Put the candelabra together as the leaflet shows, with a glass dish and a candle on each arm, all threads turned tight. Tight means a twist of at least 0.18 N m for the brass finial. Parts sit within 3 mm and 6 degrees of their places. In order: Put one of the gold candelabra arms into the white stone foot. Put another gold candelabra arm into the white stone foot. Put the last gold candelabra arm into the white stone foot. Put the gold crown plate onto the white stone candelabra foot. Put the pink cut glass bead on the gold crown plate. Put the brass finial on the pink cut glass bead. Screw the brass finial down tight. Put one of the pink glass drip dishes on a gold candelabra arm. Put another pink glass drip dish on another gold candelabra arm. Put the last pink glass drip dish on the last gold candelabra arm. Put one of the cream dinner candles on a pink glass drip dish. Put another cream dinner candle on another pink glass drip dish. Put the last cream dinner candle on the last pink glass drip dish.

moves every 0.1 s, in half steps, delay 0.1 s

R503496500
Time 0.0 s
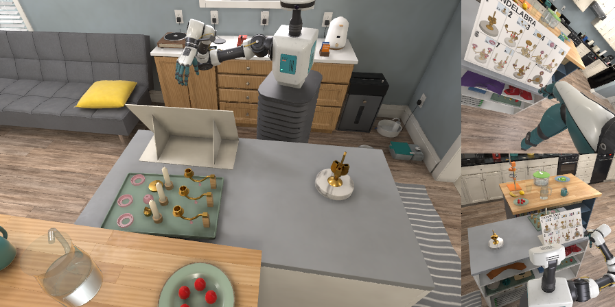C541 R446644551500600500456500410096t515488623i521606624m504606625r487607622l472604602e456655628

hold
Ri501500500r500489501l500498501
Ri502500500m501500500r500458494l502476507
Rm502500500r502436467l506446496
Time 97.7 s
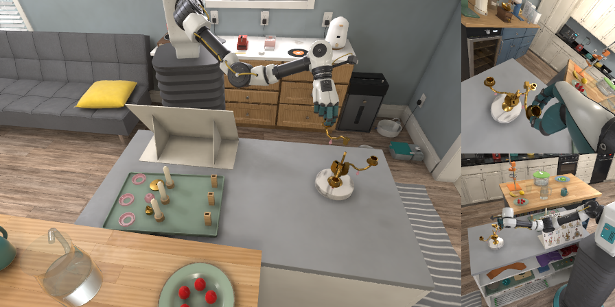C541 R579631440509599493498493400019t515529624i524564626m506563625r490543556l478542551e506617500

R499520504513500498500
R496534504520500497500
R496542504524500496500
R496550504524500496500
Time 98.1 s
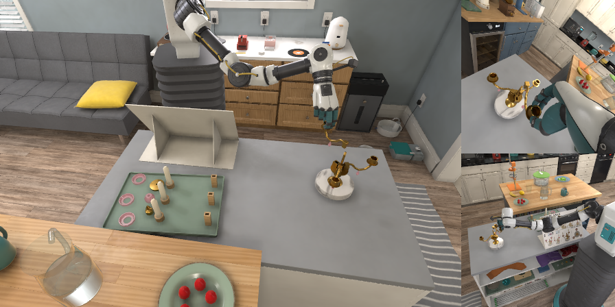C541 R579636440510599500499501400019t515529624i524564626m506563625r490543556l478542551e506616499

R497552506521498496500
R497546506514498497500
R497536503
R497518503
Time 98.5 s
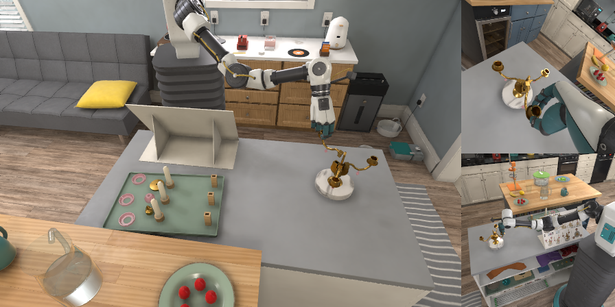C541 R579647441512598515500515401019t515529624i524564626m506563625r490543556l478542551e504617497

hold
hold
hold
hold
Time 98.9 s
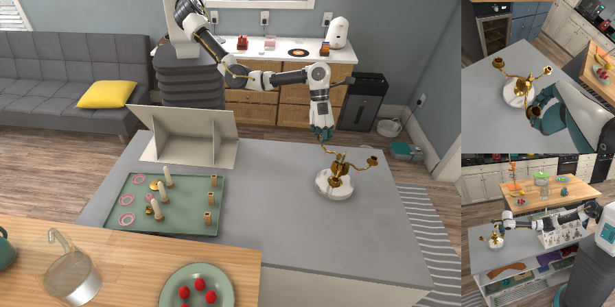C541 R579650441512598516500516401019t515529624i524564626m506563625r490543556l478542551e503617497

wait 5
R497500503500502500500
R499506501500504500500
R499508501
R499506501503500500500
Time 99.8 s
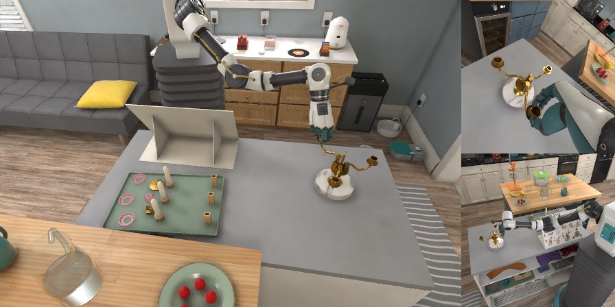C541 R579651441512598516498516401019t515529624i524564626m506563625r490543556l478542551e504617498

R496502501
R493500501503500500500
R490498499501500501500
R489496497
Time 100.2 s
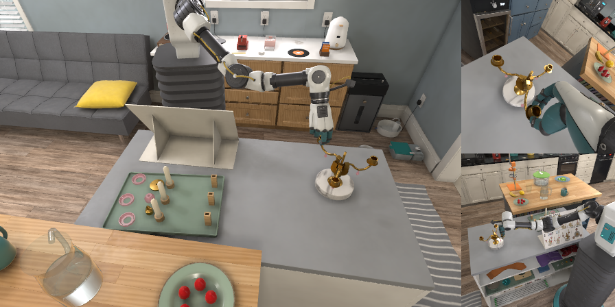C541 R579652441512598517498517402019t515529624i524564626m506563625r490543556l478542551e504617498

R489496494
R489496494
R493496496t503513496m500497499
R499496499t503510497i498489496
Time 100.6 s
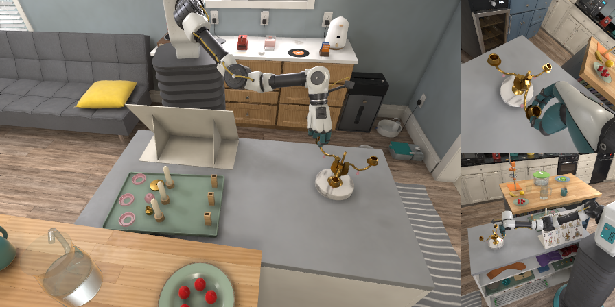C541 R577653440511598518498518402019t514529624i524564626m506563625r490543556l478542551e503617496

R504500504496500504500
R509502508492500509500t504512497
R509504511490498510500t504517495i499489496m500497499
R506504511489498509500t504519495m500496499
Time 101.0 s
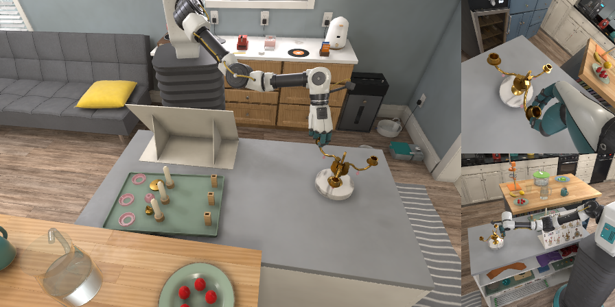C541 R578653439509598516498517401020t514528624i523562625m506563624r490543556l478542551e505617499

R503506511490500507500i498488496
R503506511490500504500
R500508508493500501500t504519495i497487496
R497510506496500499500
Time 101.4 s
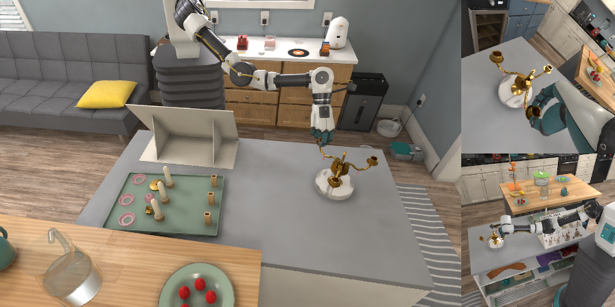C541 R579655441504599510498510401019t515529624i524563626m506563625r490543556l478542551e508617502

R496510504496500496500t503517495i498487496
R496508504494500497500t503516496i498488496m500497499
R496506504493500496500
R497504506493500496500
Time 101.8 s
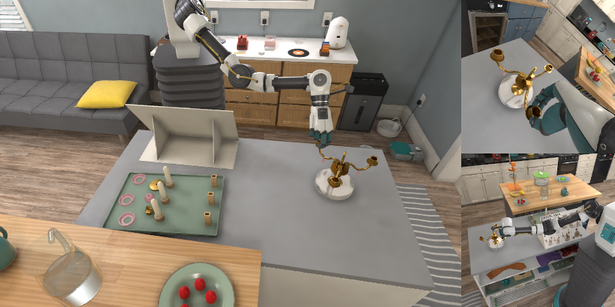C541 R579658442505600505498505400019t515528624i524563626m506563625r490543556l478542551e506620503

Rt503517495
hold
hold
Rt502508498i499494498m500499499
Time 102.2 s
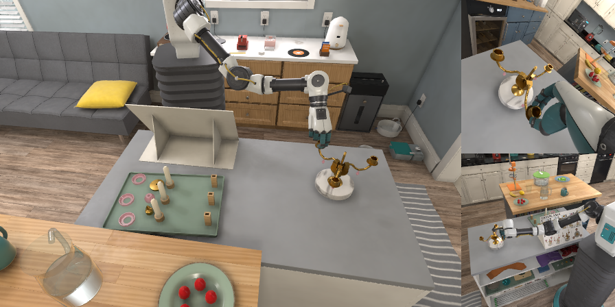C541 R579659442506600502498502400019t515528624i523562626m506563625r490543556l478542551e505622503

Rt501500500i500499500m500499500
Rt500498500i500502500m500502500
R497496503t500496500i500505500m500505500
Rt500491499i500513499m500512500r500499502l500499501
Rt501480499i500522499m500521500r500497503l500500503
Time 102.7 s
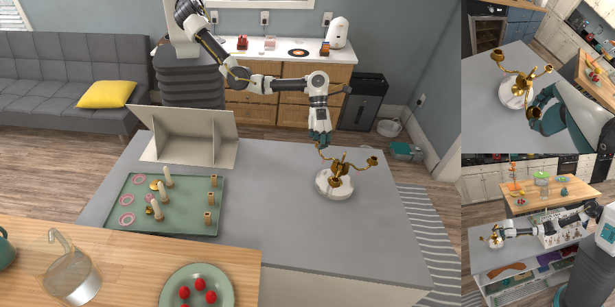C541 R579659442506600502498502400026t514524625i523566626m506566625r490543556l478542551e505622503

Rt501484500i500518500m500518501r500498506l500499504
Rt500490500r500499504
Rt500498500r500500503l501498505
Rr500501504
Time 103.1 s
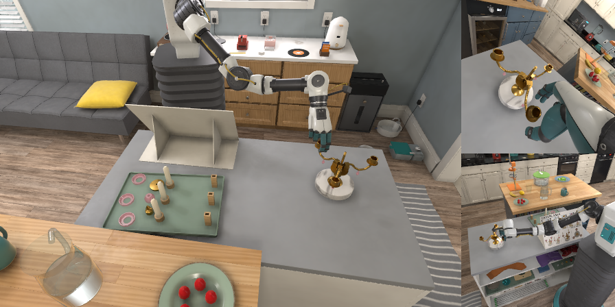C541 R579659442506600502498502400063t515507624i524586626m506585625r490540561l478541555e504622503

hold
Rr500500502l500500502
R499484501r500500502
R497464500r500499501
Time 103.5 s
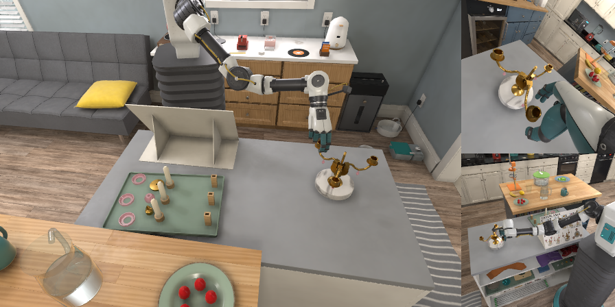C541 R579659442506600502498502400063t515508624i524586626m506586626r490541565l478539559e504622503

R494450497499506499500
R493450493499516499500
R490454487500528500500
R490456482500536500500
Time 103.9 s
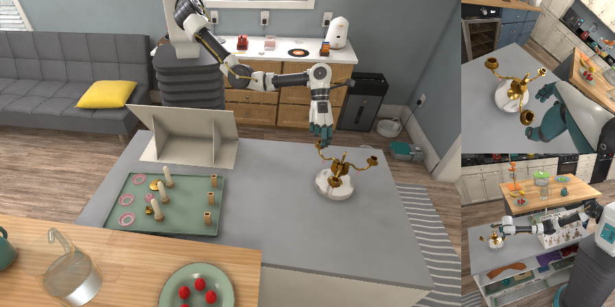C541 R579652441507600501493502400063t515508624i524586626m506586626r490540566l478539560e506620502

R489456480500536500500
R489462483500532500500
R490468487500526500500
R491476492500520500500
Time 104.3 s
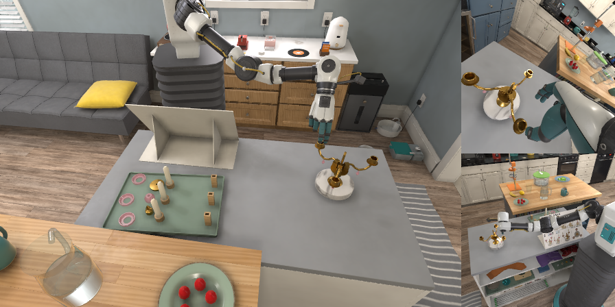C541 R577644436507600500468502405063t515508624i524586626m506586626r490540566l478539560e513611503

R493484496500512500500
hold
hold
hold
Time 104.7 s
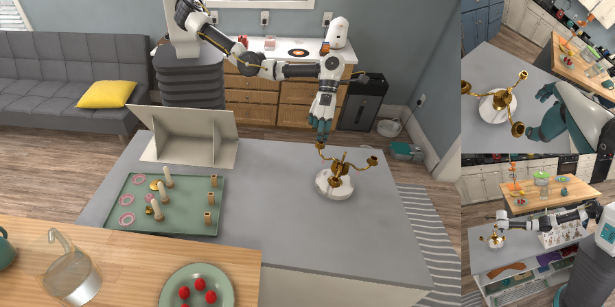C541 R577641435507600500461503408063t515508624i524586626m506586626r490540566l478539560e516606504

B498501499
B492502496
B483505492
B473508487
B464511483
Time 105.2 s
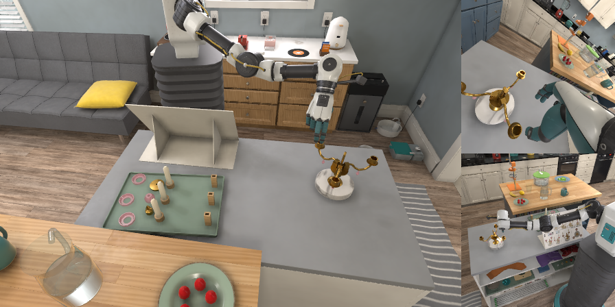C541 R573642434507600500460502409063t515508624i524586626m506586626r490540566l478539560e511607503

B456513479
B450515476
B444518473
B440519471
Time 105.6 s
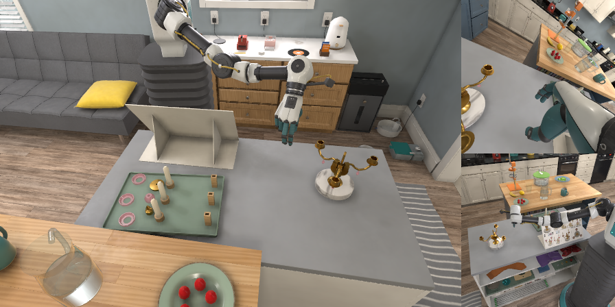C541 R543641432507600499454502411063t515508624i524586626m506586626r490540566l478539560e487607504

B436520469
B434521468
B434521468
B434521468
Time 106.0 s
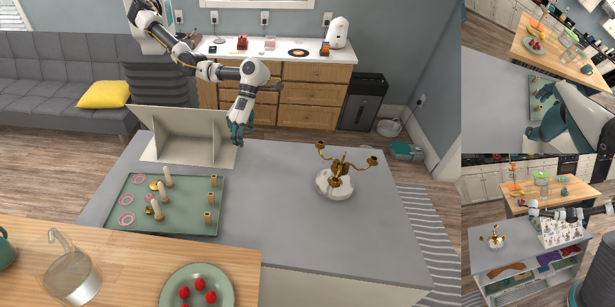C541 R507641431507600499447503415063t515508624i524586626m506586626r490540566l478539560e452607509

B436520469
B439519471
B445518473
B451516476
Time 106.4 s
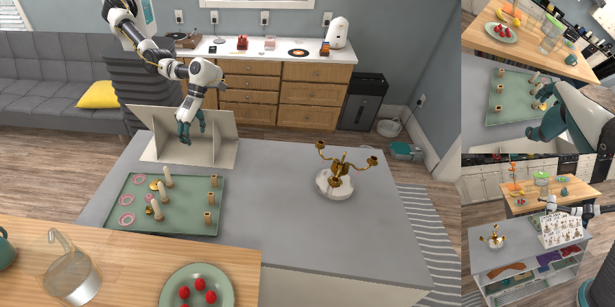C541 R463641434507600498440503420063t515508624i524586626m506586626r490540566l478539560e417606516

B458513480
B465510483
B474508487
B483505492
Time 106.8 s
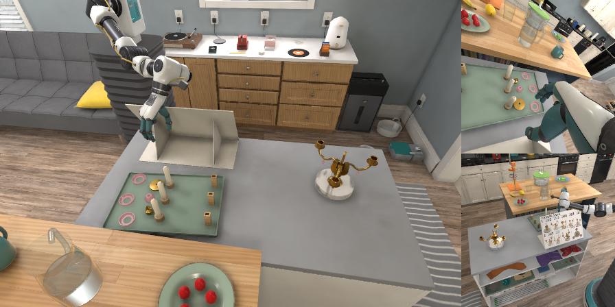C541 R428641440507600497434503425063t515508624i524586626m506586626r490540566l478539560e393606523

B492502496
B498500500
B499498503
B497495505
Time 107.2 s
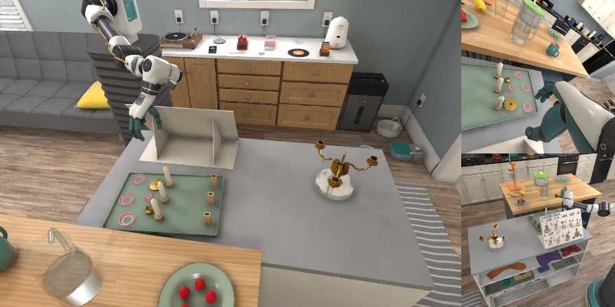C541 R422641441507600497433503426063t515508624i524586626m506586626r490540566l478539560e388606525

B495492507
B493490509
B491488511
B490486513
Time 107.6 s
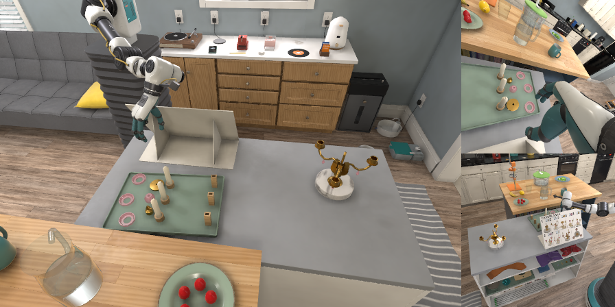C541 R424642440507600497434502425063t515508624i524586626m506586626r490540566l478539560e387607523

R500496506 B489483516
B488481518
B487479519
B486477521
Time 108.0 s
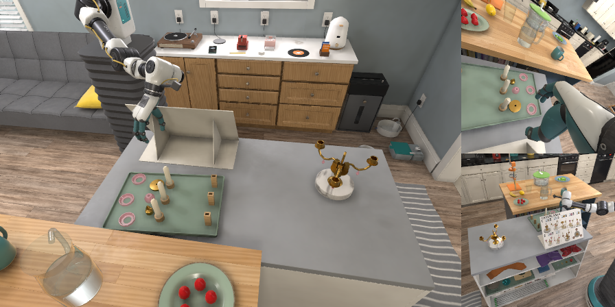C541 R426641438507600498438503422063t515508624i524586626m506586626r490540566l478539560e385606520

B484475523
B482474525
B481472526
B481470527
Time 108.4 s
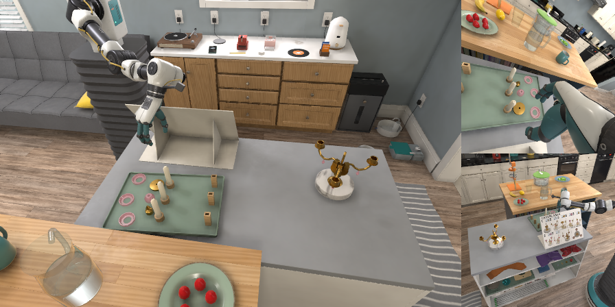C541 R429641435507600498443503418063t515508624i524586626m506586626r490540566l478539560e383607514

B480469529
B479467531
B478465532
B477464532
